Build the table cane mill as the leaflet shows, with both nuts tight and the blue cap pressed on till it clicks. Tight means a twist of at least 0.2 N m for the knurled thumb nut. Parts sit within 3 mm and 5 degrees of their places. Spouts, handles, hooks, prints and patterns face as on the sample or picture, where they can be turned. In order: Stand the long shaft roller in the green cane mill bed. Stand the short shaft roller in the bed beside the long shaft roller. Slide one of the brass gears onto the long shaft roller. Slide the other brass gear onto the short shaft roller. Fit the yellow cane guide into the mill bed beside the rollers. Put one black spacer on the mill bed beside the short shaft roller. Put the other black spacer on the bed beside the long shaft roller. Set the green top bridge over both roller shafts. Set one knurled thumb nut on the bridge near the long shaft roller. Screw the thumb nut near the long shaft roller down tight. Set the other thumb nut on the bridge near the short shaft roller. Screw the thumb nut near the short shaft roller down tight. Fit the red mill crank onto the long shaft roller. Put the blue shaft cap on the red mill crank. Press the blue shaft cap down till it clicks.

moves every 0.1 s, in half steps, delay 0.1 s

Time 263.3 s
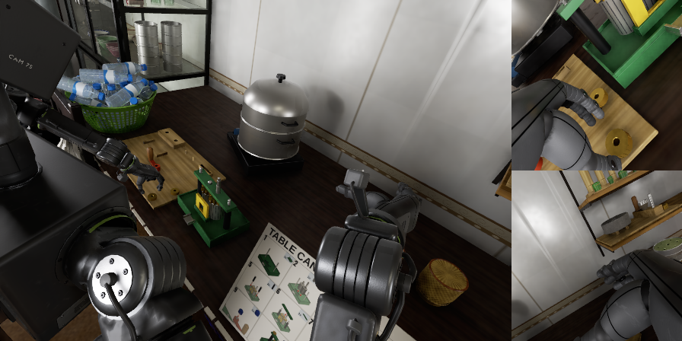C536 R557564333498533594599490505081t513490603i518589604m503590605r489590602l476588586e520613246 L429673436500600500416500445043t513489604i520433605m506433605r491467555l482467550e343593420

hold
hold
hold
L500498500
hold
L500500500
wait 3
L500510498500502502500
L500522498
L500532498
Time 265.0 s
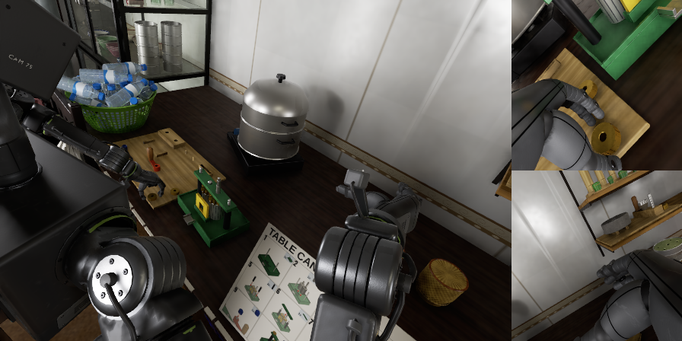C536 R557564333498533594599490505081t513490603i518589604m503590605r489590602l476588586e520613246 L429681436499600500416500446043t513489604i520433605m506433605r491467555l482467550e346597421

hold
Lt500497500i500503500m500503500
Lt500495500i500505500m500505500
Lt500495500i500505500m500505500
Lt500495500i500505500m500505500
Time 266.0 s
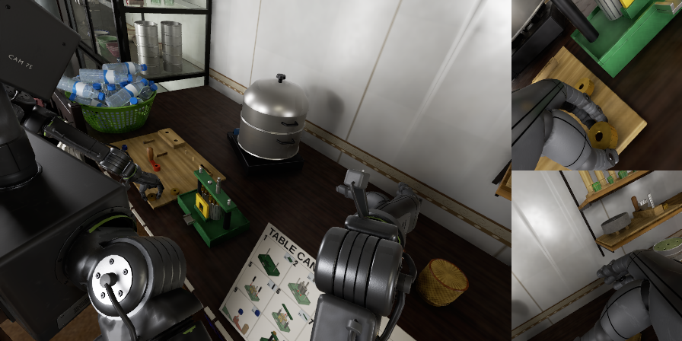C536 R557564333498533594599490505081t513490603i518589604m503590605r489590602l476588586e520613246 L429682436500600500416500446026t513482605i520444606m506443606r491467555l482467550e346597421

Lt501489497i499503498m500503498r500499498l500500498
Lt502482496i499505498m499504498r501500497l501500498
Lt501484496m499506498l501499498
Li499508499m500507498r500500498l501499498
Li499508498m500508497r500500498
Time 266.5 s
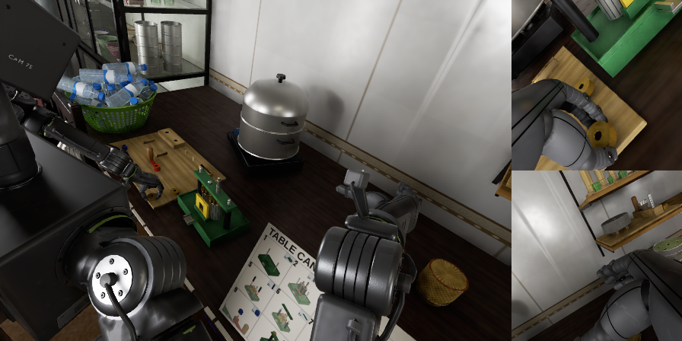C536 R557564333498533594599490505081t513490603i518589604m503590605r489590602l476588586e520613246 L429682436500600500416500446023t513479604i520444605m505443605r492466553l482466547e346597421

Lr500500498l500500498
hold
Lr500500498l500500498
hold
L498494498r500500498l500500498
L498478498
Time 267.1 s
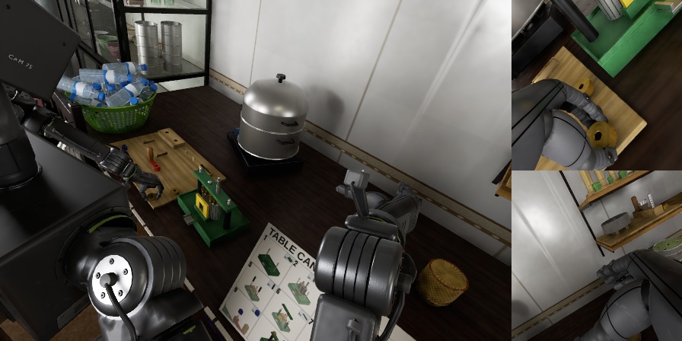C536 R557564333498533594599490505081t513490603i518589604m503590605r489590602l476588586e520613246 L429682436500600500416500446023t513479604i520444605m505443605r492467549l482466544e346597421

L502456498
L514426495500500494500r499499499l500499499e488466497
L527406488499500488500e490462497
L545398479499500480500e490468497
L560398472498500474500e498478500
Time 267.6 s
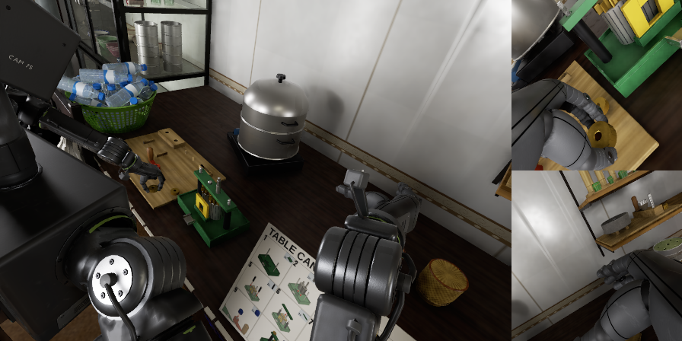C536 R557564333498533594599490505081t513490603i518589604m503590605r489590602l476588586e520613246 L433666435506600500416505446023t513479604i520444605m505443605r491466548l482465543e343591420

L570402469498500470500r500499499e504486504
L572402467498500468500e517484509
L574406467496500470500e523486515
L576408465496500472500
L584414465499500478500
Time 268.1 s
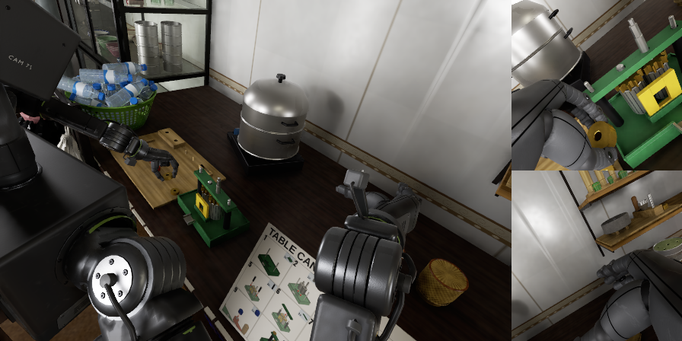C536 R557564333498533594599490505081t513490603i518589604m503590605r489590602l476588586e520613246 L451645428527596498419522445023t513479604i520444605m505443605r491465547l482465543e347587422

L590422460499502482500
L597434458499502492500
L603446457500500500500e614470535
L611464455501500514500e642462531
L615480453504500524500e665452517
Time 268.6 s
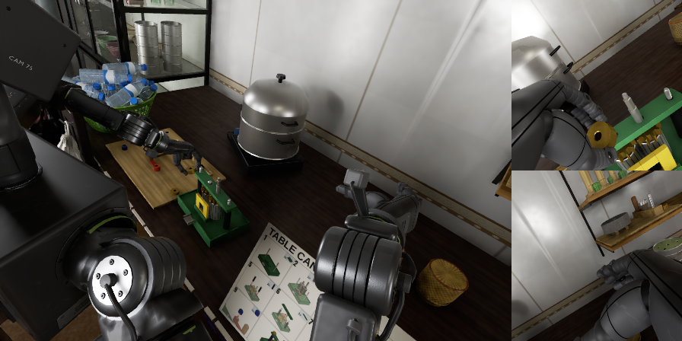C536 R557564333498533594599490505081t513490603i518589604m503590605r489590602l476588586e520612246 L473631419531595497420524446023t513479604i520444605m505443605r491465547l482465543e369582429

L617498450504500534500e680454500
L613510453504500538500e677458483
L605526455504500538500e668474467
L590540460504500534500
L556548474504500524500
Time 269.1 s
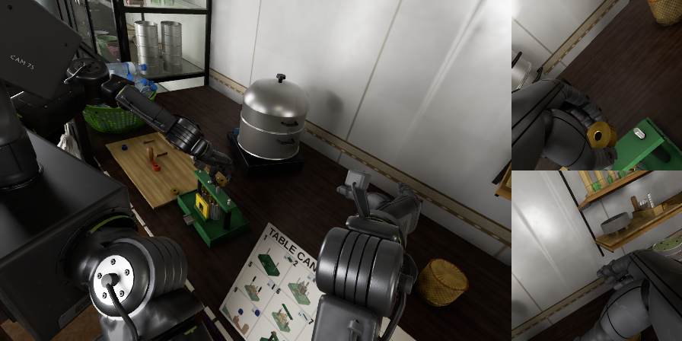C536 R557564333498533594599490505081t513490603i518589604m503590605r489590602l476588586e520613246 L495634409506600499416505446023t513479604i520444605m505443605r491465547l482465543e400575427

L525548488
L504534498500500502500
L496518500
L496504500
hold
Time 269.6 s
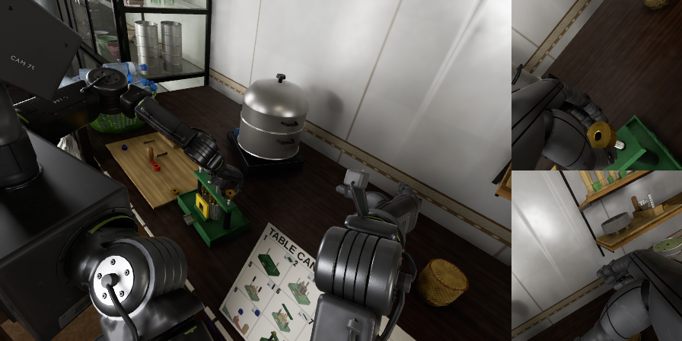C536 R557564333498533594599490505081t513490603i518589604m503590605r489590602l476588586e520613246 L500642407499600500416499446023t513479604i520444605m505443605r491465547l482465543e413579423

hold
hold
L496504500500500498500
L496508500500500496500
L496512498500500496500t500486497r500499500
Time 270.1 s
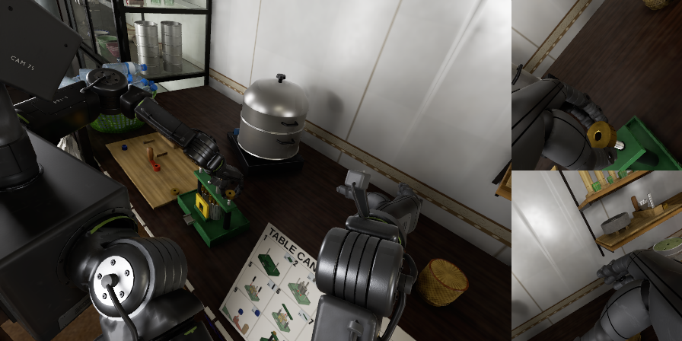C536 R557564333498533594599490505081t513490603i518589604m503590605r489590602l476588586e520613246 L500643407500600500416500446023t513479604i520444605m505443605r491465547l482465543e413579423

L498512498
L498512498500500498500
L498510500
L498510500
L498510500
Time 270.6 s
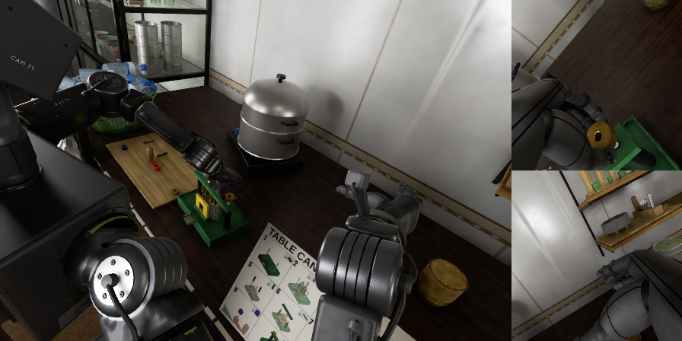C536 R557564333498533594599490505081t513490603i518589604m503590605r489590602l476588586e520613246 L500646407501600500416501446023t512480604i520445605m505443605r492464547l482465543e412582424

L498512498
L498512498
L498510498
L496508500
Le504494498
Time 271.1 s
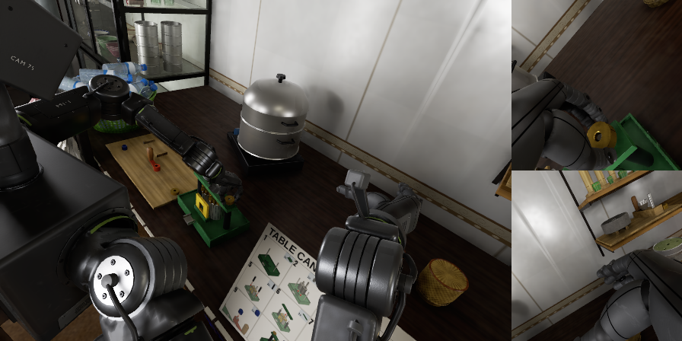C536 R557564333498533594599490505081t513490603i518589604m503590605r489590602l476588586e520613246 L501648407501600500416501446023t512480604i520445605m505443605r492464547l482465543e413583424

hold
hold
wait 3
Lt501490498i499505499m500505499
L496498500500500502500t500497500i500502500m500502500
Lt500501500i500499500m500499500
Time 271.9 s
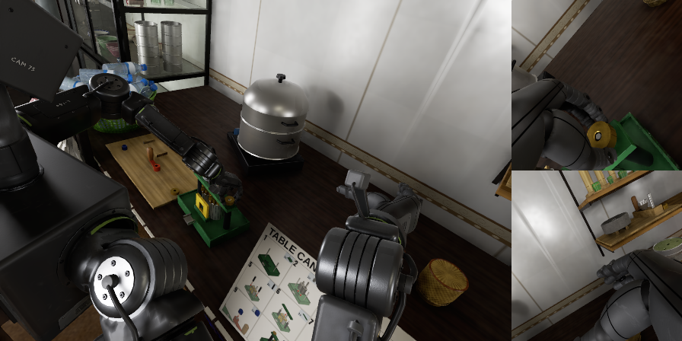C536 R557564333498533594599490505081t513490603i518589604m503590605r489590602l476588586e520613246 L500649407501600500416501446024t512480605i520444606m505442605r492464547l482465543e413582423

Lt500501500i500499500
Lt500502500i500498500m500498500
Lt500502500i500498500m500498500
Lt500505500i500493500m500494500r500500501l500500501
Lm500496500r500500503l500501503
Lt500503500i499496500m500497500r500501503
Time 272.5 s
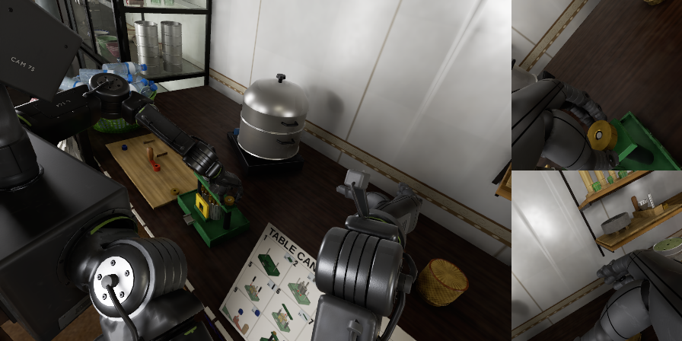C536 R557564333498533594599490505081t513490603i518589604m503590605r489590602l476588586e520613246 L500649407500600500416500446036t512485605i521437606m505437605r492464548l482465544e413582423

Lr500502505l501501504
Lr500501503l500500503
Lt500501500i500498500m500498500r500500503
L500500500t500503500i500497500m500496500r500500502l500500501
L502500502t500502500i500498500m500498500l500500501
